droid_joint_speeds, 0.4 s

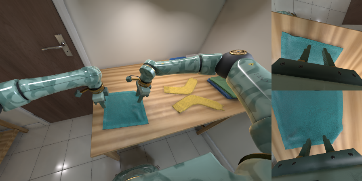R joints 98 37 -104 100 -110 74 -46, 502 -120 51, 1 23 -97, 100 -4 0, 40. L joints 94 24 -97 92 112 -96 6, 513 89 55, 0 -1 -100, 100 -3 0, 40. Torso joints 257. Base. Head -14 49. Camera 176 -19 508, 64 -16 -75, -25 -97 0

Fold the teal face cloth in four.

[-0.16, 0.06, -0.06, 0.15, -0.22, -0.15, 0.35, 0.64, -0.18, -0.05, -0.01, -0.04, -0.23, 0.13, -0.16, 0.64, 0.000, 0.000, 0.000, 0.000, 0.00, 0.00]
